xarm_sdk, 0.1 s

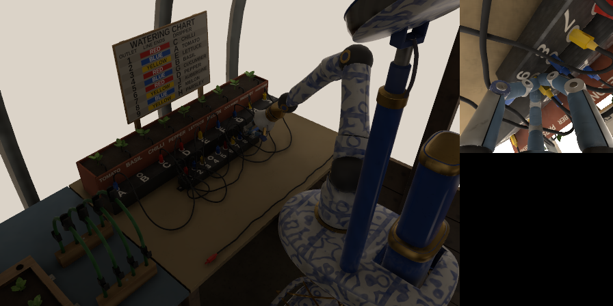R 587 -173 54, 64 10 -76, 74 16 65, 1, tips 0 -2 142, 11 4 145, -12 5 145. Base. Camera -322 887 1037, 55 -57 -62, -73 -68 -1
arm.set_servo_cartesian([586.9, -173.4, 53.8, 139.5, 1.5, 100.5])
arm.set_gripper_position(8)
arm.move_thumb(0.0, -2.3, 141.5)
arm.move_index(10.6, 3.8, 145.0)
arm.move_middle(-11.6, 4.8, 144.8)
base.move(0.0, 0.0, 0.0)

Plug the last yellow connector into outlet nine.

arm.set_servo_cartesian([587.2, -172.4, 53.5, 139.8, 1.5, 100.4])
arm.set_gripper_position(0)
arm.move_thumb(0.0, -1.3, 140.5)
arm.move_index(-4.4, -2.2, 137.0)
arm.move_middle(2.4, -1.2, 136.8)
base.move(-0.1, 0.0, 0.0)
